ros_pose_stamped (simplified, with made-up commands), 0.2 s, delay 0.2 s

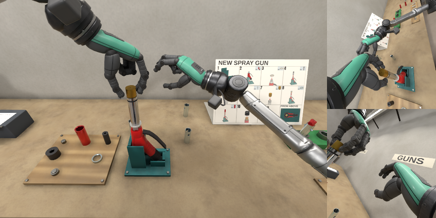R 648 3 1011, 42 76 -49, 25 43 87, 45, tips 15 17 124, 23 77 125, 6 77 125, -10 40 66, -22 39 59. L 510 82 1038, 1 1 -100, -55 83 0, 30, tips 15 -24 124, 24 -69 125, 6 -69 125, -10 -40 66, -21 -39 60. Base. Head 0 22. Camera 202 0 1207, 80 0 -59, 0 -100 0
right_pose: {position: {x: 0.6477, y: 0.0032, z: 1.0113}, orientation: {x: 0.219, y: 0.836, z: 0.489, w: 0.120}}
right_gripper: {position: 0.0452}
right_thumb: {thumb_x: 0.0152, thumb_y: 0.0168, thumb_z: 0.1239}
right_index: {index_x: 0.0234, index_y: 0.0771, index_z: 0.1251}
right_middle: {middle_x: 0.0060, middle_y: 0.0769, middle_z: 0.1250}
right_ring: {ring_x: -0.0102, ring_y: 0.0400, ring_z: 0.0657}
right_little: {little_x: -0.0217, little_y: 0.0393, little_z: 0.0594}
left_pose: {position: {x: 0.5105, y: 0.0825, z: 1.0378}, orientation: {x: -0.288, y: 0.958, z: 0.002, w: 0.004}}
left_gripper: {position: 0.0300}
left_thumb: {thumb_x: 0.0148, thumb_y: -0.0244, thumb_z: 0.1239}
left_index: {index_x: 0.0238, index_y: -0.0694, index_z: 0.1254}
left_middle: {middle_x: 0.0058, middle_y: -0.0694, middle_z: 0.1250}
left_ring: {ring_x: -0.0098, ring_y: -0.0403, ring_z: 0.0659}
left_little: {little_x: -0.0211, little_y: -0.0393, little_z: 0.0597}
base: {forward: 0.0000, left: 0.0000, turn_left: 0.000}
head: {pan: 0.000, tilt: 0.389}

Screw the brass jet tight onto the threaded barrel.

right_pose: {position: {x: 0.6475, y: 0.0029, z: 1.0112}, orientation: {x: 0.219, y: 0.836, z: 0.489, w: 0.120}}
right_gripper: {position: 0.0456}
right_thumb: {thumb_x: 0.0153, thumb_y: 0.0165, thumb_z: 0.1240}
right_index: {index_x: 0.0238, index_y: 0.0770, index_z: 0.1252}
right_middle: {middle_x: 0.0060, middle_y: 0.0773, middle_z: 0.1251}
right_ring: {ring_x: -0.0103, ring_y: 0.0400, ring_z: 0.0663}
right_little: {little_x: -0.0207, little_y: 0.0388, little_z: 0.0596}
left_pose: {position: {x: 0.5096, y: 0.0805, z: 1.0396}, orientation: {x: -0.653, y: 0.757, z: 0.002, w: 0.001}}
left_gripper: {position: 0.0301}
left_thumb: {thumb_x: 0.0149, thumb_y: -0.0241, thumb_z: 0.1240}
left_middle: {middle_x: 0.0058, middle_y: -0.0690, middle_z: 0.1249}
left_ring: {ring_x: -0.0098, ring_y: -0.0401, ring_z: 0.0660}
left_little: {little_x: -0.0216, little_y: -0.0392, little_z: 0.0593}
base: {forward: 0.0000, left: 0.0001, turn_left: 0.000}
